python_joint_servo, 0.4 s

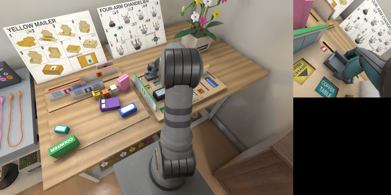R joints 23 24 -8 107 56 25 -76, 510 -188 36, 2 -1 -100, 100 -1 2, 35, tips 12 15 105, 18 63 106, 3 64 105. Torso joints 449. Base. Camera 5 123 613, 53 -28 -80, -48 -88 0
arm.servo_j([0.401, 0.414, -0.147, 1.863, 0.971, 0.440, -1.323])
arm.gripper.move(0.035)
arm.move_thumb(0.012, 0.015, 0.105)
arm.move_index(0.018, 0.063, 0.106)
arm.move_middle(0.003, 0.064, 0.105)
torso.move(0.449)
base.move(0.000, 0.000, 0.000)

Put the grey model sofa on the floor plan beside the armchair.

arm.servo_j([0.398, 0.415, -0.151, 1.861, 0.966, 0.443, -1.315])
arm.gripper.move(0.044)
arm.move_thumb(0.012, 0.010, 0.105)
arm.move_index(0.018, 0.068, 0.106)
arm.move_middle(0.003, 0.069, 0.105)
